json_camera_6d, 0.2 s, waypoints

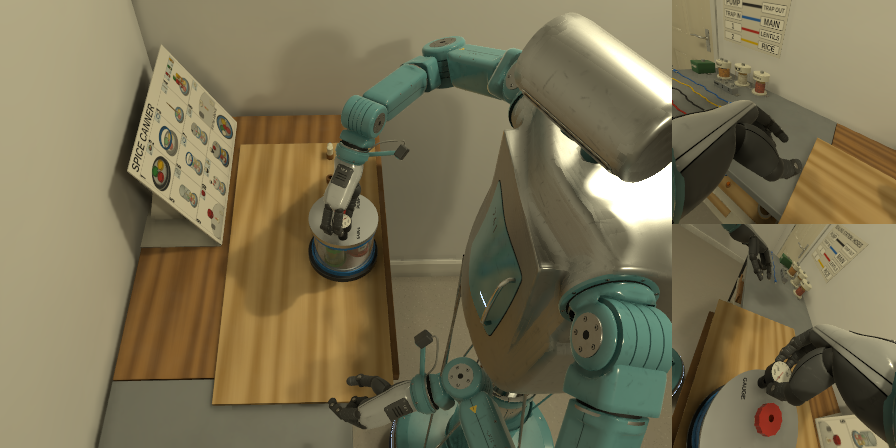R 13 -4 1254, 1 62 79, -52 67 -52, 31, tips 15 24 124, 24 69 125, 5 70 125. L 14 294 1077, -62 -6 78, 64 -61 47, 20, tips 15 -23 124, 15 -71 125, 7 -43 74. Base. Camera 1180, -1 -62 -79
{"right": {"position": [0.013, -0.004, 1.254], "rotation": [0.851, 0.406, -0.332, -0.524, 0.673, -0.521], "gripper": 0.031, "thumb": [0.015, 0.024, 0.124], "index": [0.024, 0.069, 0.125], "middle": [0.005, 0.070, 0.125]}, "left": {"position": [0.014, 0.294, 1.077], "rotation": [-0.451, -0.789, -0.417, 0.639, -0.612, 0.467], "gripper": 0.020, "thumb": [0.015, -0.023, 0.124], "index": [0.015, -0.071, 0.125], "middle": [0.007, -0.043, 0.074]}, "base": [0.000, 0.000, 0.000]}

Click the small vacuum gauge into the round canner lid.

{"right": {"position": [0.015, -0.005, 1.254], "rotation": [0.860, 0.394, -0.323, -0.509, 0.680, -0.527], "gripper": 0.016, "thumb": [0.019, 0.064, 0.106], "index": [0.021, 0.048, 0.118], "middle": [0.005, 0.049, 0.116]}, "left": {"position": [0.014, 0.294, 1.077], "rotation": [-0.451, -0.789, -0.417, 0.639, -0.612, 0.467], "gripper": 0.020, "thumb": [0.015, -0.023, 0.124], "index": [0.015, -0.071, 0.125], "middle": [0.007, -0.043, 0.074]}, "base": [0.000, 0.000, 0.000]}
